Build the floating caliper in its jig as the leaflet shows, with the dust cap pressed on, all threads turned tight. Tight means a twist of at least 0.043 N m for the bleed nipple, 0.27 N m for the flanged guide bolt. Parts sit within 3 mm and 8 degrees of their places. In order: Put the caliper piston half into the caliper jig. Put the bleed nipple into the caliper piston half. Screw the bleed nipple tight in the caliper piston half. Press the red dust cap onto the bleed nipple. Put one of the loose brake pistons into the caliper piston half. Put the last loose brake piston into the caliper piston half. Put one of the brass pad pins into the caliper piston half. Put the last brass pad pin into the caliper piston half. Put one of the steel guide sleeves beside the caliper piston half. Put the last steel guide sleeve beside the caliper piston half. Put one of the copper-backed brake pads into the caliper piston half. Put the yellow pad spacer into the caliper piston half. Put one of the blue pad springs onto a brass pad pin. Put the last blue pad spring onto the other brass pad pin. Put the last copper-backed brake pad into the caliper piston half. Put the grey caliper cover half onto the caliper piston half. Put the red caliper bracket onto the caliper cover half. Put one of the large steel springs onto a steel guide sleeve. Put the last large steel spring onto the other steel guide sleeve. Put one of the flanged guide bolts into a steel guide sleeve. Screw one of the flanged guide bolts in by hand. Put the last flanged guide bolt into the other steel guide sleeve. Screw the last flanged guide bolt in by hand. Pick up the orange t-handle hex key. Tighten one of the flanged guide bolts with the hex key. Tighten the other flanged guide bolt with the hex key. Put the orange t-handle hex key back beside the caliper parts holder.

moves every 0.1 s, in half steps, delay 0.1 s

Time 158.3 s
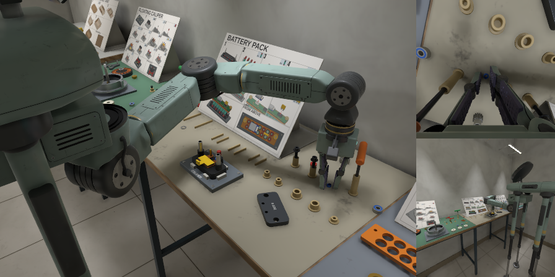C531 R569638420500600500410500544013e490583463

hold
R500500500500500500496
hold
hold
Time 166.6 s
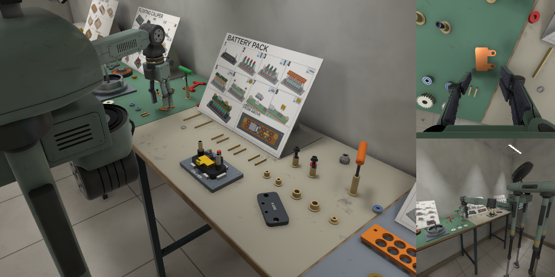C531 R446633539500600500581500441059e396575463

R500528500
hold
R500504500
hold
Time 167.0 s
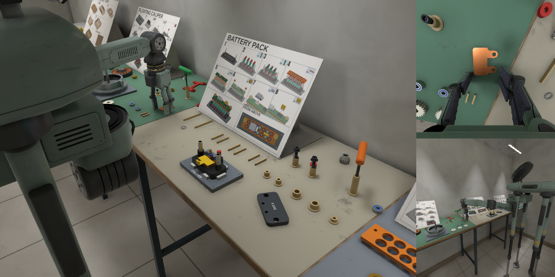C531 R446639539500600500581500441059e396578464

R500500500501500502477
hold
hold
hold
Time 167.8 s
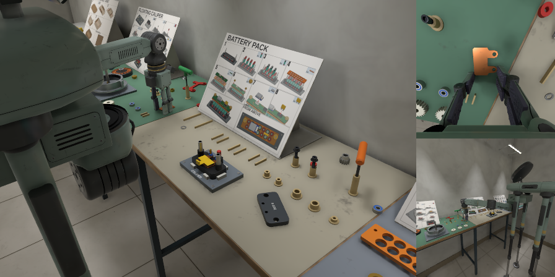C531 R446639539500600500581501441045e396578464

hold
hold
R500480500
R501456497
R505424490500496500500
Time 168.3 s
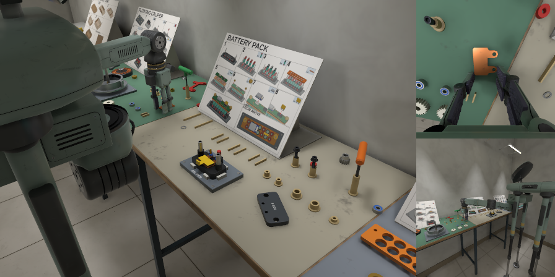C531 R447636539500600500581500441045e396577464

R510404478500492500500
R522400456500484500500
R534412433497476499500
R546438409497470499500e479470473
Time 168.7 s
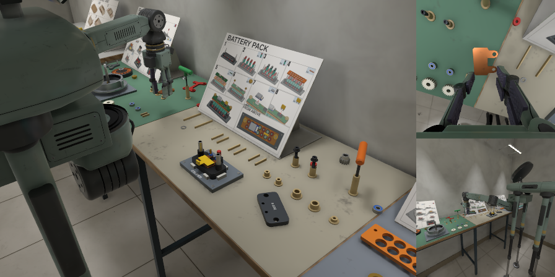C531 R450617532500600501586501448045e396567460

R550464397498464501500e473486474
R552486389498462501500e472504482
R554496388497462499500e477506486
R555502387499460498500e483494484
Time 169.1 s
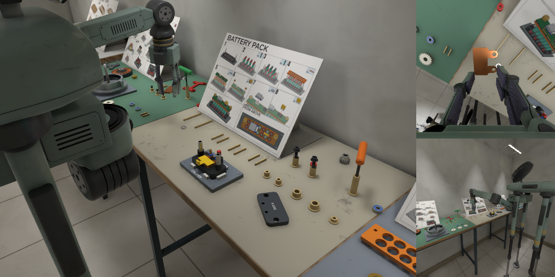C531 R461610509499600501596501472045e391563455

R555502387499460498500e491502494
R555502390497462499500e499500498
R555502390497462499500e506502506
R555500390497460499500e512500512
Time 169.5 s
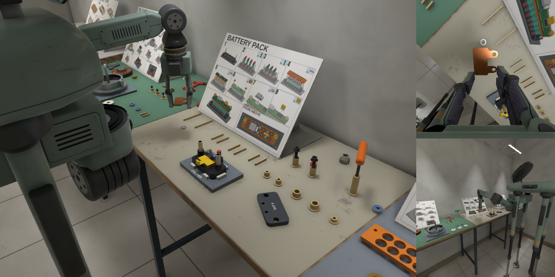C531 R472610486499600501600501501045e389562453

R557500386499460498500e521504520
R557502386499460498500e532498522
R556502384497460499500e543504532
R554500388497462499500e554500535
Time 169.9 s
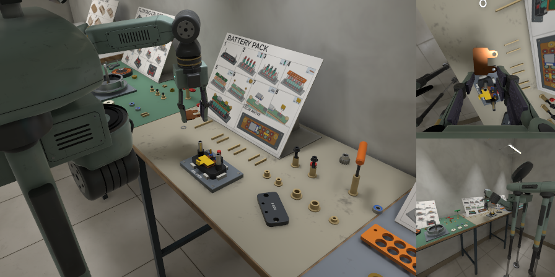C531 R484610461499600501595500530045e393562456

R552502393497464499500e563496534
R547508408497468499500e560490526
R538516421499472498500e560502529
R525536449499482498500e541514525
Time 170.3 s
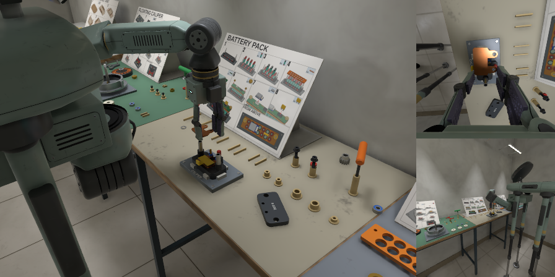C531 R494611440499600501585500553045e406560462

R515554475499490498500e522516517
R507554489
R502538496
R500518500
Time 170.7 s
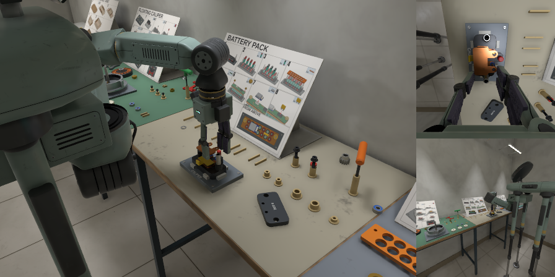C531 R497621434500600500581500559045e412563466

hold
hold
hold
R500500500500502500500
R499502503
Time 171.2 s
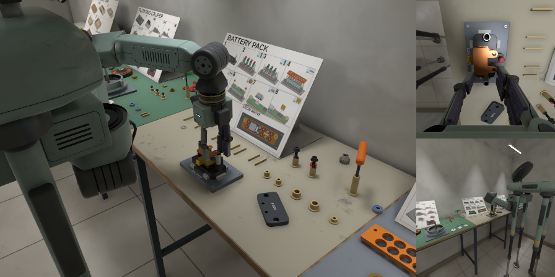C531 R497623434500600500581500558045e412563467

R499506503498504501500
R498508501
R500508500500500500500
R500508500
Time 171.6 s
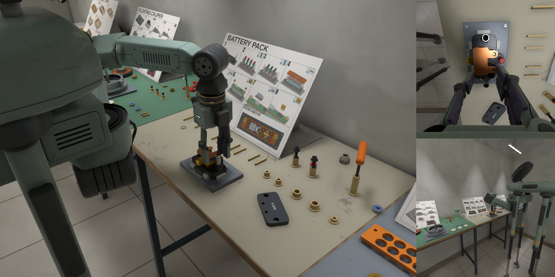C531 R496624435500600499582501557045e412564467

R500508500
R500510500
R500512500
R500512500
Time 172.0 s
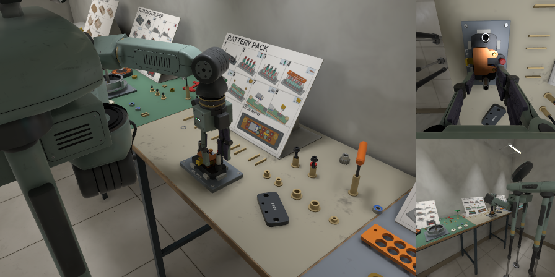C531 R496626435500600500582500557045e412565467

R500508500
hold
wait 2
R500500500500500500510
R500500500500500500507
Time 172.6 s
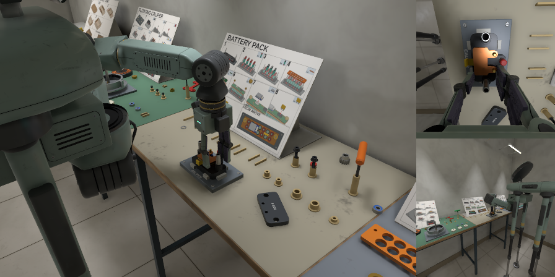C531 R496628435500600500582500557045e412565467

hold
hold
hold
hold
R500482500
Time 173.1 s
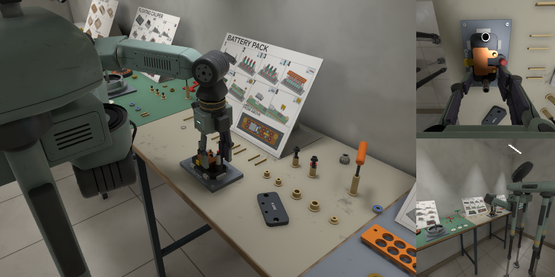C531 R496628435500600500582500557052e412565467

R500464500
R501444497
R506434494500502500513
R521440480500508500500
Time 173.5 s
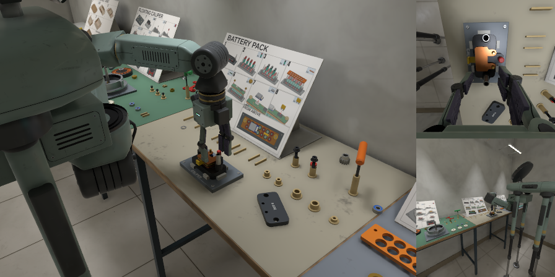C531 R496621435500600500582500557052e412563466

R537460464500514500500e555478506
R551480446500522500500e591498522
R563494434500526500500e615510528
R574500422500530500500e630500517
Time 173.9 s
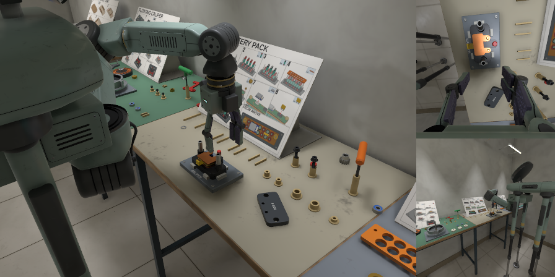C531 R503611427500600500587500549065e423558467

R580502419500532500500e632492502
R575510424500532500500e631514500
R570522427499530498500e625524494
R556542442499522498500e594524492
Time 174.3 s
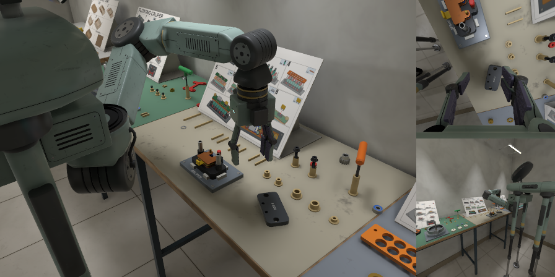C531 R520612411499600500596501527065e452559469

R541558456499516498500
R524566474499510498500
R512564488499506498500
R504550495
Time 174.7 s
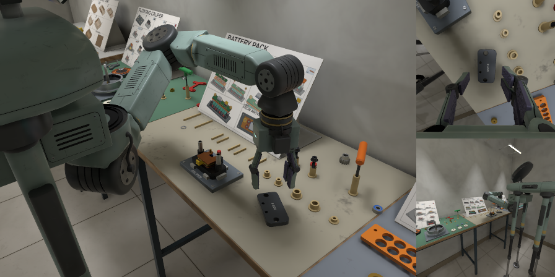C531 R529623401499600500599501514065e468564467

R502532499
R498516501
hold
hold
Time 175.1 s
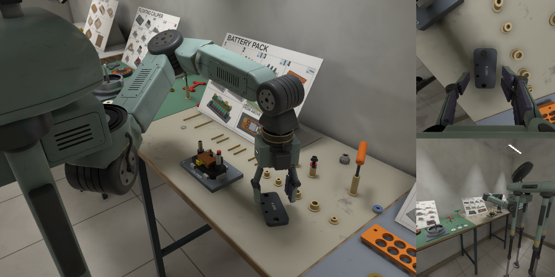C531 R529630400500600500599500513065e470566468

hold
R501516502
R501532502
R500536500
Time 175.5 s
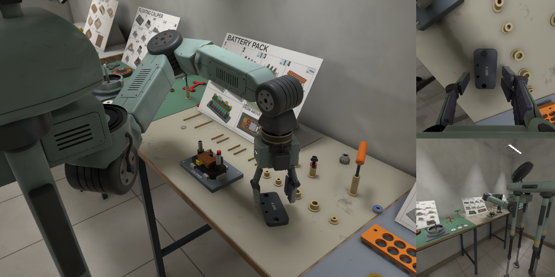C531 R529632400500600500599500513065e470567468

R500528500
R498516501
hold
R500500500
